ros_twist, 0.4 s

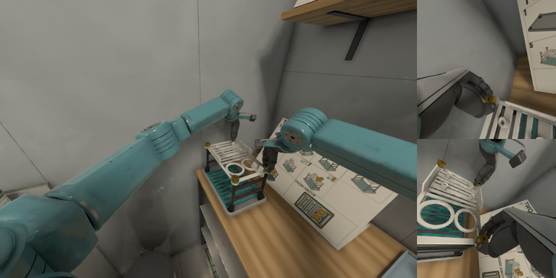R 620 87 186, -1 0 -100, 92 38 0, 18, tips 15 30 124, 24 62 125, 6 63 126. L 747 280 186, 0 1 -100, -95 -32 0, 17, tips 16 -31 124, 24 -63 125, 7 -63 126. Base. Head 34 29. Camera 186 51 508, 73 48 -49, 55 -83 0

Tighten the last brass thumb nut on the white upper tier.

right_twist: {linear: {x: 0.000, y: 0.000, z: 0.000}, angular: {x: 0.00, y: 0.00, z: -1.38}}
right_gripper: {position: 0.003}
right_thumb: {thumb_x: 0.000, thumb_y: 0.003, thumb_z: -0.001}
right_index: {index_x: 0.000, index_y: -0.003, index_z: -0.001}
right_middle: {middle_x: 0.000, middle_y: 0.000, middle_z: 0.000}
left_twist: {linear: {x: -0.001, y: -0.001, z: 0.000}, angular: {x: 0.00, y: 0.00, z: -1.38}}
left_gripper: {position: 0.002}
left_thumb: {thumb_x: -0.001, thumb_y: -0.004, thumb_z: 0.000}
left_index: {index_x: 0.000, index_y: 0.000, index_z: 0.000}
left_middle: {middle_x: -0.001, middle_y: 0.003, middle_z: 0.000}
cmd_vel: {linear: {x: 0.000, y: 0.000}, angular: {z: 0.000}}
head: {pan: 0.00, tilt: 0.00}
